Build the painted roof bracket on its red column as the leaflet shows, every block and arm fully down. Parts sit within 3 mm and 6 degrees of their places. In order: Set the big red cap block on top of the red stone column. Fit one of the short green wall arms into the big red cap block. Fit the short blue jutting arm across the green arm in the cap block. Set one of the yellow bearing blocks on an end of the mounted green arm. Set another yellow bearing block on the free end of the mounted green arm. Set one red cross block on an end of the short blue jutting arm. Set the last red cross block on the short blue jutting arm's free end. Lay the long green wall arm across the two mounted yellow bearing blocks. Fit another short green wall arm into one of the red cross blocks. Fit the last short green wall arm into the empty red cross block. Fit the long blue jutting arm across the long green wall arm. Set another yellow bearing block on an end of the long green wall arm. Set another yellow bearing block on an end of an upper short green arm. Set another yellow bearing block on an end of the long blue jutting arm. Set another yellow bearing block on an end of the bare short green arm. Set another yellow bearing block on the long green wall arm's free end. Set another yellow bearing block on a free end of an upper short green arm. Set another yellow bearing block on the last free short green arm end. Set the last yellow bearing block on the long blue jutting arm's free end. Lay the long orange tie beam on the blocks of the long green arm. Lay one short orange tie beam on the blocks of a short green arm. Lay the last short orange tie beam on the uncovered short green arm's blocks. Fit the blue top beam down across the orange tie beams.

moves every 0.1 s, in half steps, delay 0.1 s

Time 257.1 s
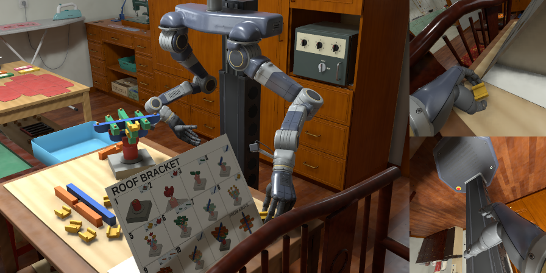C523 R484712738592513463504591541096t515488623i521606624m504606625r487607622l472604602e496667794 L540696545466594495489502599045t515483624i524423626m506423625r490459566l478461560e587644646

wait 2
Lt500495500i500506500m500505500
hold
Lt500495500i500506500m500505500
Lt500496500i500507500m500505500
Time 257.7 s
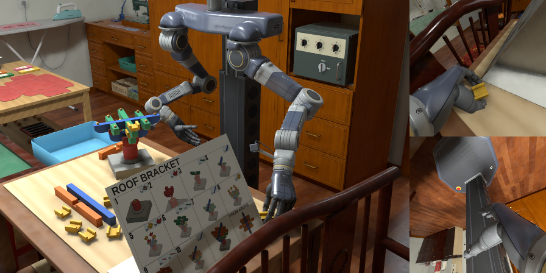C523 R484712738592513463504591541096t515488623i521606624m504606625r487607622l472604602e496667794 L540696545466594495488502599037t515479624i524428626m506427625r490459566l478461560e587644646

Lt500496500i500507500m500505500
Lt500501500i500502500m500505500
Lt500495499i499503499m500501499l500500499
Lt501489498i499505498m500503498r500500498l501500498
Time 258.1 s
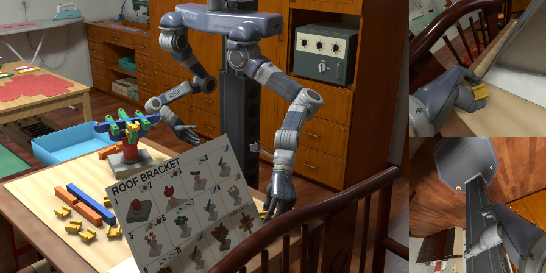C523 R484712738592513463504591541096t515488623i521606624m504606625r487607622l472604602e496667794 L540696545466594495488502599034t515480625i524432626m506431626r490459566l478461560e587644646

Lt501483497i499507498m500504498r500500497l501500497
Li499508498m500506498
L500492502t501484496i499509498m500507498r500500497l501500497
L500484502r500500497
